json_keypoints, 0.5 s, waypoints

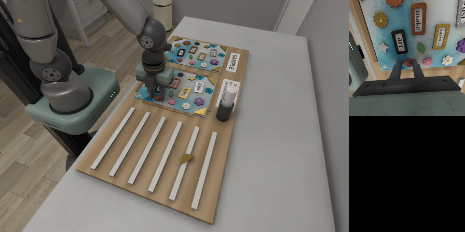R 380 70 33, 0 0 -100, 100 0 0, 29. Camera 592 -349 503, -21 59 -78, 94 34 1
{"arm": {"points": [379.9, 69.2, 153.0, 355.3, 69.6, 33.0, 404.6, 69.7, 33.0]}}

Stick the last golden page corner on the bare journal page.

{"arm": {"points": [391.4, 56.0, 172.1, 366.9, 57.7, 52.1, 416.1, 55.3, 52.1]}}
